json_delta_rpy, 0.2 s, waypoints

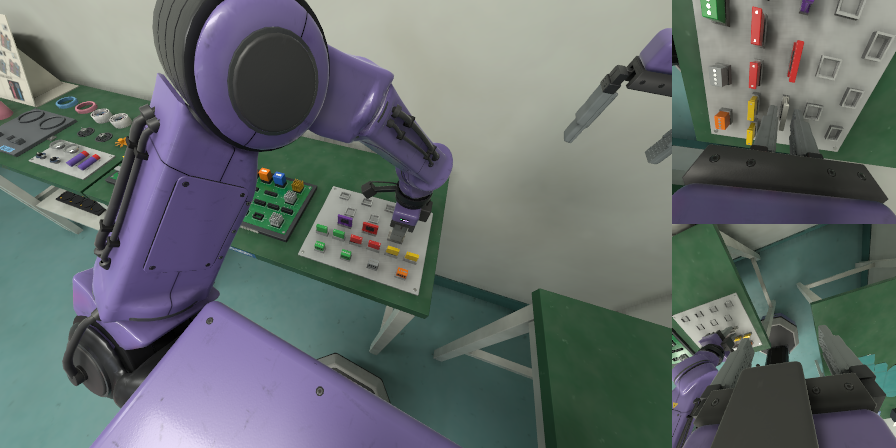R 570 -187 320, 0 0 -100, 0 -100 0, 94. L 477 50 43, 0 0 -100, 99 12 0, 21. Camera 114 33 541, 51 27 -82, 46 -89 0

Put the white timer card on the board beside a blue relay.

{"right": {"position": {"x": 0.0, "y": 0.3, "z": 0.0}}, "left": {"position": {"x": 0.2, "y": -0.1, "z": -0.2}, "grip": 0.00}}
